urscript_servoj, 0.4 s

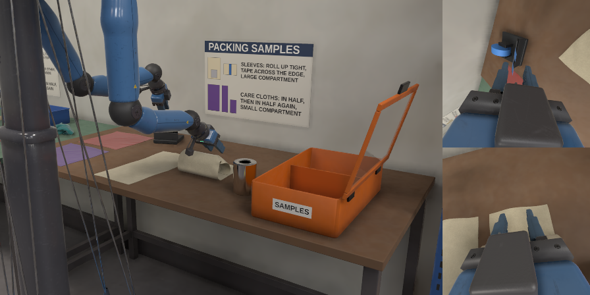R joints 1 -7 89 1 -31 -1, 550 -219 82, 77 0 -64, 0 -100 0, 43. L joints -16 19 81 -21 -72 -51, 654 136 180, 53 21 -82, -76 -30 -57, 34. Torso joints 831. Base. Camera -868 -1178 560, 80 53 -27, 55 -83 0
servoj([0.0115, -0.1279, 1.5456, 0.0176, -0.5412, -0.0250]) # right
rq_move(138) # right
servoj([-0.2721, 0.3320, 1.4171, -0.3717, -1.2622, -0.8952]) # left
rq_move(163) # left
set_torso([0.831])
set_base([0.000, 0.000, 0.0000])

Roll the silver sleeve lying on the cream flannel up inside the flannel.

servoj([0.0120, -0.0168, 1.3881, 0.0198, -0.4951, -0.0280]) # right
